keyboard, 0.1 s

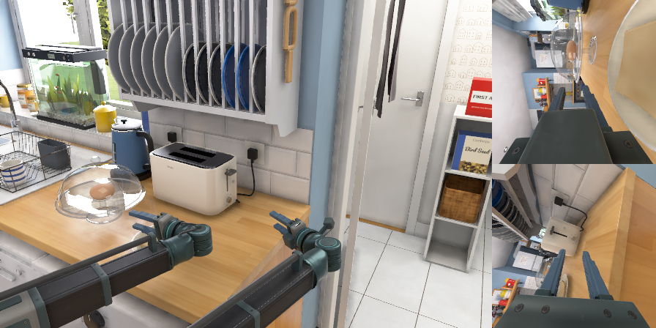R 88 597 989, -47 13 87, 30 95 2, 34. L -320 580 966, -84 7 53, 11 99 5, 34. Camera 1592, 0 39 92, 100 0 0

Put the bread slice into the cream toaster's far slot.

R> d12 s21 e2 L> d12 f3 w5 l1
